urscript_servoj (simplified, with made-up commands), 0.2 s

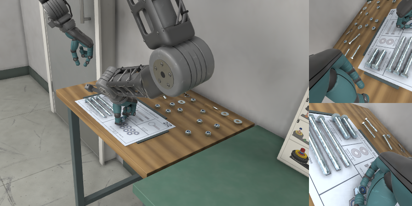R joints 12 38 -92 106 -27 -52 76, 196 -46 1, 0 -1 -100, 85 52 -1, 7, tips 18 31 106, 18 61 108, 6 45 63, -10 43 56. L joints -11 83 -63 137 -17 -37 69, 182 246 129, -8 5 -100, -84 54 10, 4, tips 15 -33 124, 16 -61 126, 6 -44 74, -10 -40 66. Torso joints 531. Base. Camera -296 -847 568, 55 70 -46, 80 -59 5
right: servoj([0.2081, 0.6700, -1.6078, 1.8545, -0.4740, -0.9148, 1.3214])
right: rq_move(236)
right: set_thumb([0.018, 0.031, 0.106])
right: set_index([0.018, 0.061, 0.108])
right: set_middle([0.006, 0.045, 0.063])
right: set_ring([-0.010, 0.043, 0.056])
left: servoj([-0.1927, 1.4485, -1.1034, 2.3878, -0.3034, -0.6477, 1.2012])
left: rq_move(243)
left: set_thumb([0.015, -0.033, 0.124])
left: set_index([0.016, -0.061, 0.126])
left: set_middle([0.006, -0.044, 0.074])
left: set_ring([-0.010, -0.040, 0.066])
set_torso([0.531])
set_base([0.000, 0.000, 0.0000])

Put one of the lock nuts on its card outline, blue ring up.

right: servoj([0.2063, 0.6681, -1.6070, 1.8481, -0.4772, -0.9100, 1.3241])
right: rq_move(255)
right: set_thumb([0.018, 0.035, 0.105])
right: set_index([0.019, 0.055, 0.105])
right: set_middle([0.006, 0.046, 0.063])
left: set_index([0.016, -0.060, 0.126])
left: set_ring([-0.010, -0.041, 0.065])
set_base([0.000, 0.000, -0.0004])
